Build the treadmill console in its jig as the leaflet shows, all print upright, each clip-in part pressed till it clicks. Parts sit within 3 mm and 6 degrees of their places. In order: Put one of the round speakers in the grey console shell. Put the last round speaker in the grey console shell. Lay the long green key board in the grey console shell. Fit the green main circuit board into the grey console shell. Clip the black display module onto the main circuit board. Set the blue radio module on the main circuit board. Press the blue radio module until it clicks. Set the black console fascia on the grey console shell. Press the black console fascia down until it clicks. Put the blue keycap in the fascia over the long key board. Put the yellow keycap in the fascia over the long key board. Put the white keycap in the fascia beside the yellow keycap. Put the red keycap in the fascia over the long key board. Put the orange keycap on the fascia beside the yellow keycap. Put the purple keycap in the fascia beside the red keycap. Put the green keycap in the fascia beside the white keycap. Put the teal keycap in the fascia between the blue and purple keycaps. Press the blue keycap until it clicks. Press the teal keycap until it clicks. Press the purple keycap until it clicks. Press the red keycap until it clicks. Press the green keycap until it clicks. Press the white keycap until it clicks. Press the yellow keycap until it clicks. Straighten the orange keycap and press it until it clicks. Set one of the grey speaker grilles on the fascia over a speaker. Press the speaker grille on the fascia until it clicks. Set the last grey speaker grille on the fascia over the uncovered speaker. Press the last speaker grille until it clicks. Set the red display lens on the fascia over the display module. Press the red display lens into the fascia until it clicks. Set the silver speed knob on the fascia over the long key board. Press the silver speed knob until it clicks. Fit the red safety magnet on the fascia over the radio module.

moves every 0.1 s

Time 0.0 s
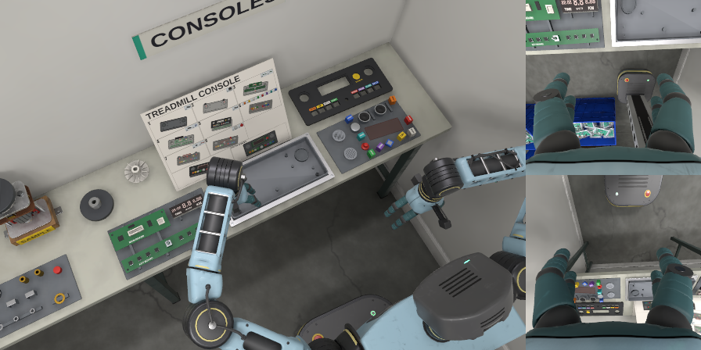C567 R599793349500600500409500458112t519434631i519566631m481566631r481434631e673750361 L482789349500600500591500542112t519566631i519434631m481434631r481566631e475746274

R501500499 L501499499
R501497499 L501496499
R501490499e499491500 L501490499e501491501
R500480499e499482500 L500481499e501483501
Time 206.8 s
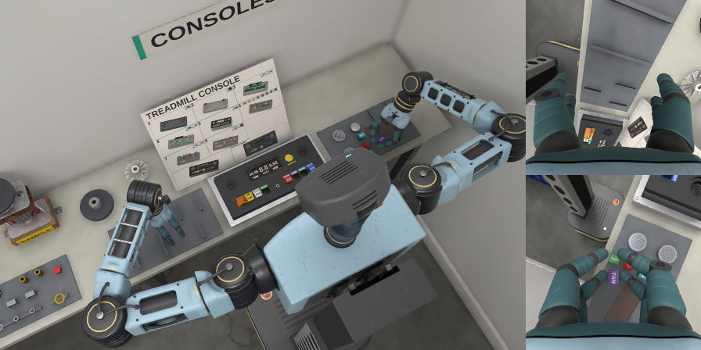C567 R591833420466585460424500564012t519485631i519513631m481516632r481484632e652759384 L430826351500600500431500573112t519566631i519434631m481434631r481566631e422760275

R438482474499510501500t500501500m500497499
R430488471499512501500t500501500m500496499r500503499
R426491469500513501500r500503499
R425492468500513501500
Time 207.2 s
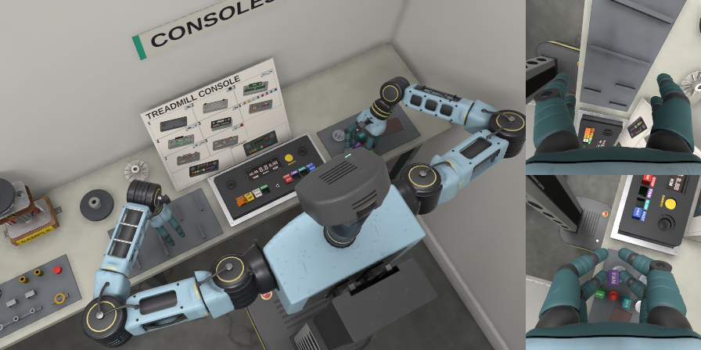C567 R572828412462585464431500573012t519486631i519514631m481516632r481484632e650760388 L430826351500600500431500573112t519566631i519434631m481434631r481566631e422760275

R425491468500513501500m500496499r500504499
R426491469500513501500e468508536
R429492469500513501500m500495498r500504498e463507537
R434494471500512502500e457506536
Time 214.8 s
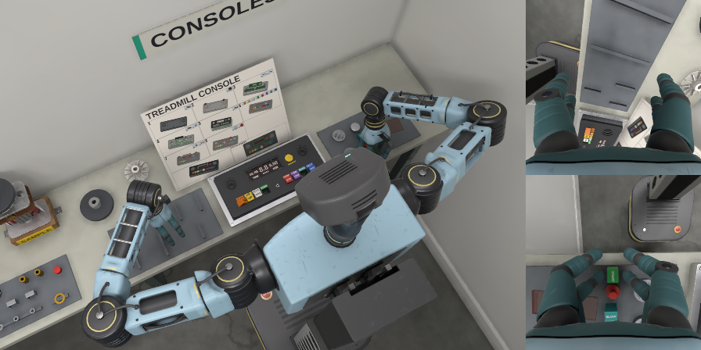C567 R592848414517593466411500455027t519478631i519521631m481522631r481478631e642765397 L430826351500600500431500573112t519566631i519434631m481434631r481566631e422760275

hold
R501500499t500505500i500495500m500495500r500504500
Rt500505500i500496500m500495500r500504500
Rt500503500i500497500r500504500
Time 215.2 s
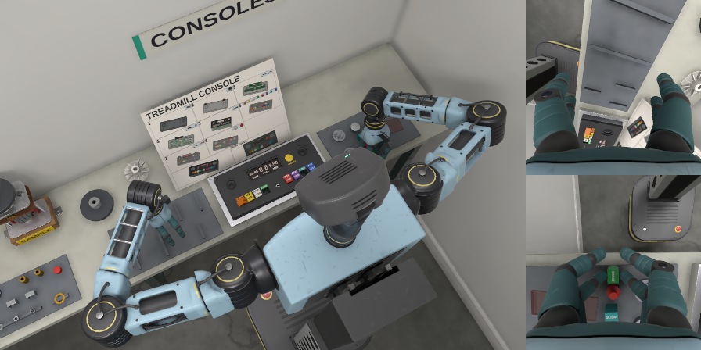C567 R592848414517593466411500455017t519484631i519516631m481517631r481482631e642765397 L430826351500600500431500573112t519566631i519434631m481434631r481566631e422760275

Rt500507498i500490497m500491497r500509498
R500497499t500512494i500480491m500481491r500519492
R500486499t500499500i500501500m500499500r500502500
R499472499i500506502r500502500
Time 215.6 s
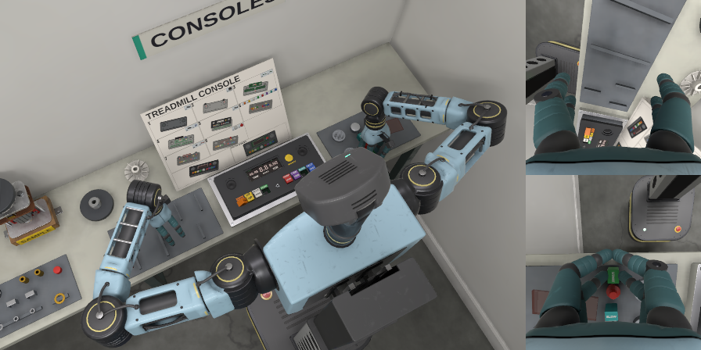C567 R592847414517593466411500455000t519492628i519505627m481514631r481485631e642764397 L430826351500600500431500573112t519566631i519434631m481434631r481566631e422760275

R496459498500502500500t500494503
R488454495500506500500m500498500r500503500
R468462487500516500500
R448474480500526500500m500497499r500503500e485499516
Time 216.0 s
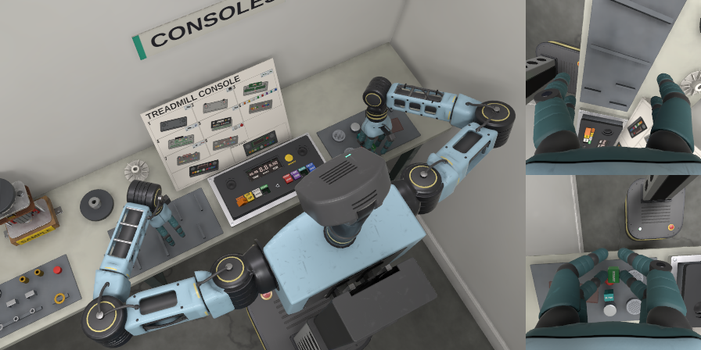C567 R587833413514593466408500461012t519486631i519514631m481516632r481484632e644762395 L430826351500600500431500573112t519566631i519434631m481434631r481566631e422760275

R432485474499534500500m500496499r500504499e476500524
R425490471499538500500r500504499
R422492470499539501500m500496499
R422493469500540501500m500495499
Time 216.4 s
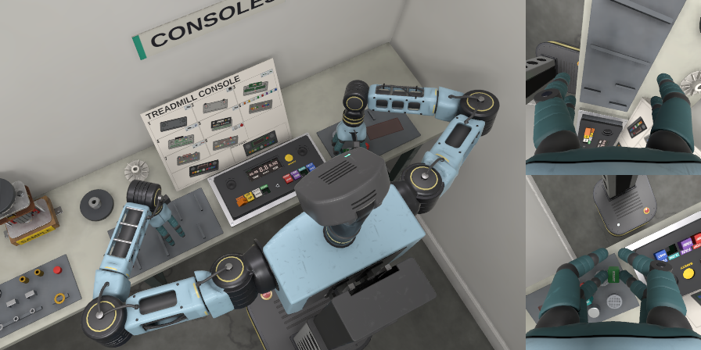C567 R562829404500593463400501502013t519486631i519514631m481516632r481485632e635762404 L430826351500600500431500573112t519566631i519434631m481434631r481566631e422760275

R422493469500540502500
R422493468500540502500m500495498r500505498
R421493469499540502500m500495498e450505523
R421493468499540502500e443504521
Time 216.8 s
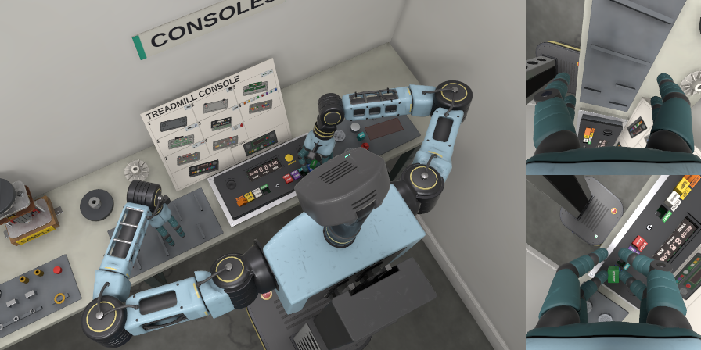C567 R535826394483593468412501548013t519486631i519514631m481515632r481485632e620765412 L430826351500600500431500573112t519566631i519434631m481434631r481566631e422760275

R423493469499539502500m500494498e439502518
R428495470500537502500r500505498e437503513
R437502474500532502500r500506498e440506507
R449511479500526502500e449509502
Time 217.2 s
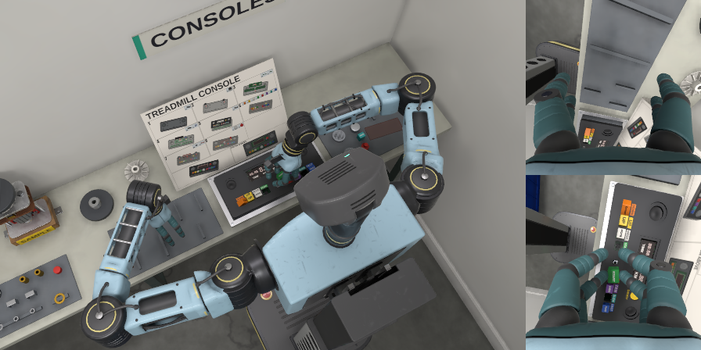C567 R509825384471593478441501580013t519486631i519514631m481515632r481485631e598766418 L430826351500600500431500573112t519566631i519434631m481434631r481566631e422760275

R467523486500517502500m500493497
R483530492500510502500
R495529496
R499523498r500507497
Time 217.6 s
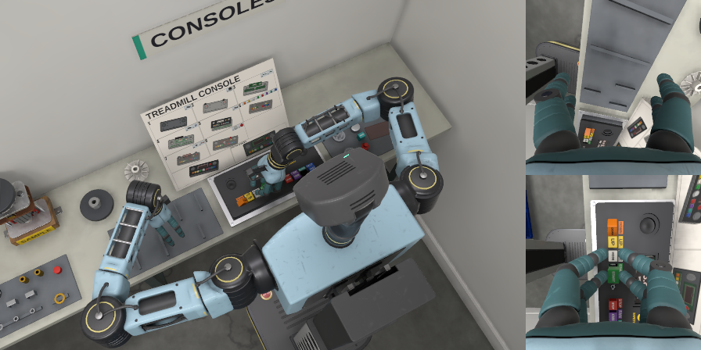C567 R500833381467593482454500589013t519486631i519514631m481515631r481485631e589771417 L429826351500600500431500573112t519566631i519434631m481434631r481566631e422760275

R501513499
hold
Rm500493498
Rr500507498
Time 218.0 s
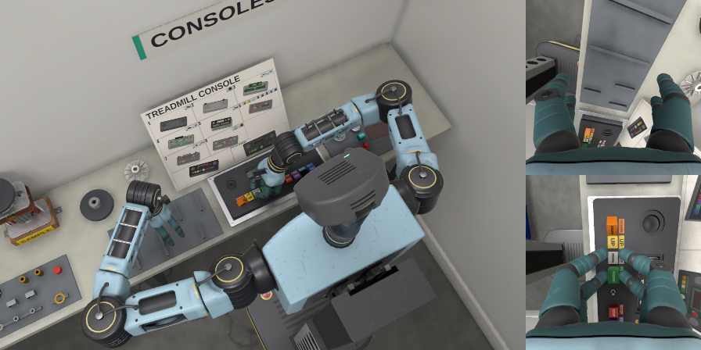C567 R500837381466593483454500589013t519486631i519514631m481515631r481485631e589772417 L429826351500600500431500573112t519566631i519434631m481434631r481566631e422760275

Rm500492498
Rr500508498
Rm500492497
Rm500492497
hold
Rr500509497
Rm500492497
hold
Rm500491497
R502500500r500509496
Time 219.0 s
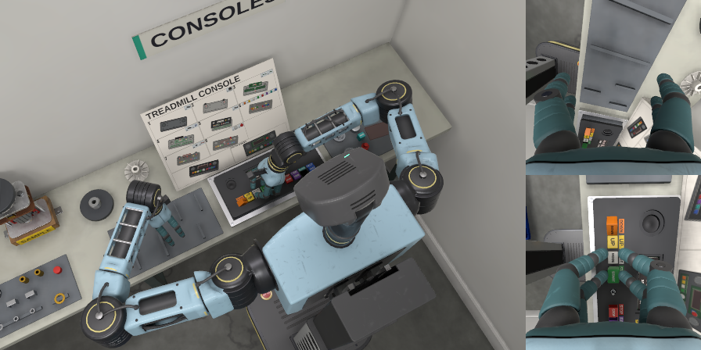C567 R500837381466593483454500589013t519486631i519514631m481515631r481485632e589772417 L430826351500600500431500573112t519566631i519434631m481434631r481566631e422760275

Rr500510496
hold
hold
R502501500
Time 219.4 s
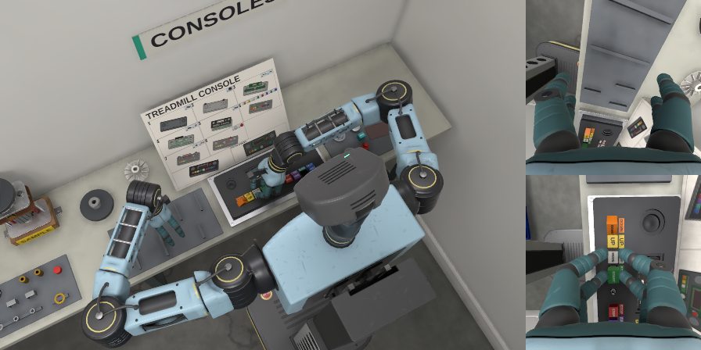C567 R500837381466593483454500589013t519486631i519514631m481515631r481485631e589773417 L430826351500600500431500573112t519566631i519434631m481434631r481566631e422760275

R502502500
R503503500500499500500m500490496
R503504500r500510496
R502506500
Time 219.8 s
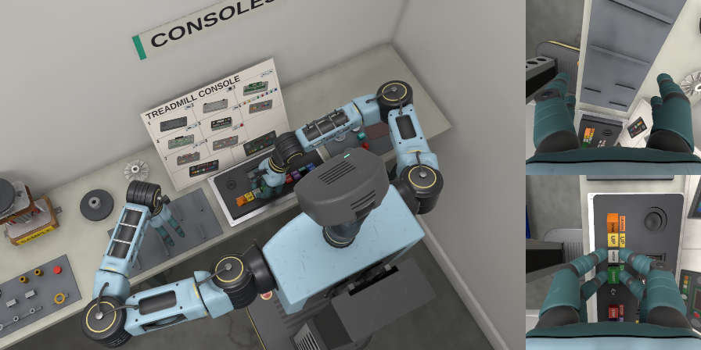C567 R501839381467593482454500589013t519486631i519514631m481515631r481485631e590773417 L430826351500600500431500573112t519566631i519434631m481434631r481566631e422760275

R501508500
R501509499
R501508499r500511496
R502506499
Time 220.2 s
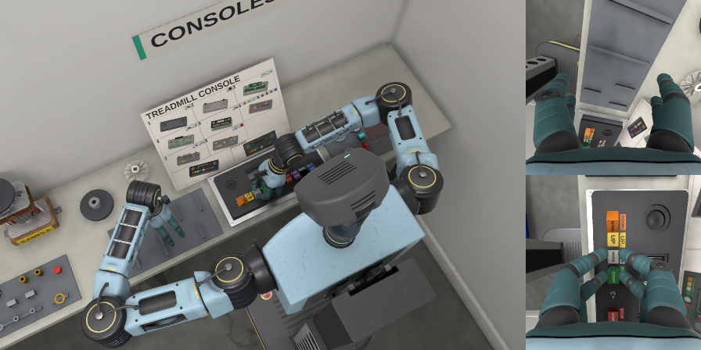C567 R501841381467593483453500589013t519486631i519514631m481515631r481486631e589774416 L430826351500600500431500573112t519566631i519434631m481434631r481566631e422760275

hold
hold
Rm500489496
hold
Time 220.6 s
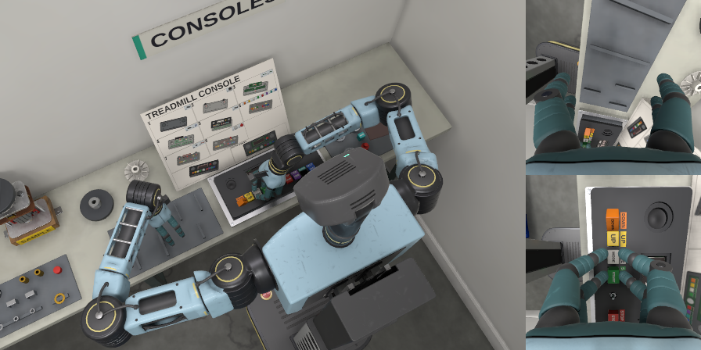C567 R501842381467593482453500589013t519486631i519514631m481515631r481485631e589775416 L429826351500600500431500573112t519566631i519434631m481434631r481566631e422760275

hold
hold
hold
Rt500494500i500506500m500495497r500505497
Rt500492500i500508500m500499498r500501498
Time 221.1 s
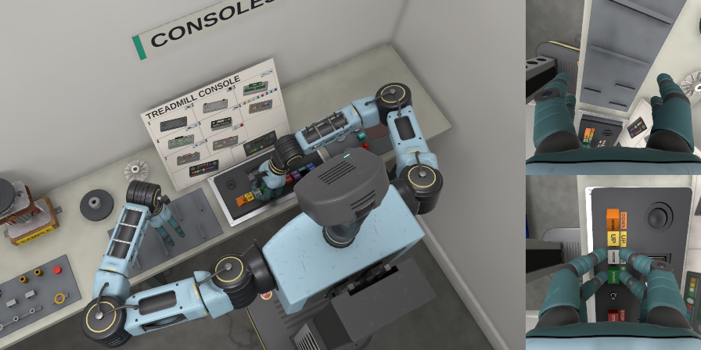C567 R501842381467593482454500589017t519483631i519516631m481515631r481485631e589775416 L429826351500600500431500573112t519566631i519434631m481434631r481566631e422760275

Ri500508500m500500498r500500498
Rm500501498r500499498
Rm500502499r500498499
Rm500503500r500497500
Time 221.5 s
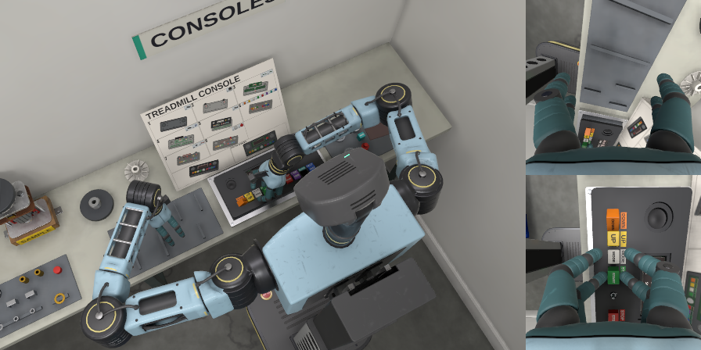C567 R501842381467593482454500589029t519478631i519523631m481517629r481483629e589775416 L430826351500600500431500573112t519566631i519434631m481434631r481566631e422760275

Rm500504501r500496501
Rm500505502r500495502
hold
R501496500
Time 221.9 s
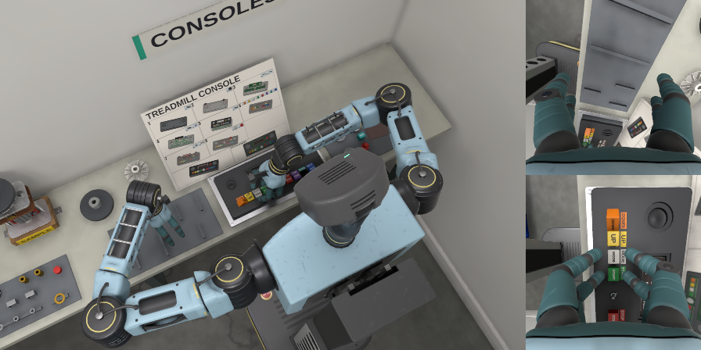C567 R501842381467593482454500589029t519478631i519523631m481521631r481479631e589775416 L430826351500600500431500573112t519566631i519434631m481434631r481566631e422760275

R501490500
R502479500
R506470502500497500500e506483504
R522469512500488500500e523480504
